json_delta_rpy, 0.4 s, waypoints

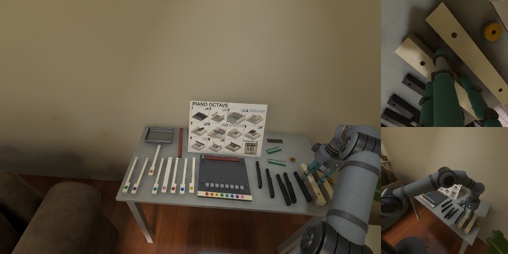R 555 -394 30, 0 0 -100, 2 -100 0, 56. Base. Camera 24 176 799, 74 6 -67, 8 -100 0

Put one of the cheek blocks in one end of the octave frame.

{"arm": {"position": {"x": 0.0, "y": 0.0, "z": -2.0}, "rotation": {"roll": 0.0, "pitch": -0.1, "yaw": 0.0}, "grip": 0.25}, "base": {"forward": -0.7, "left": 0.0, "turn_left": 0.0}}
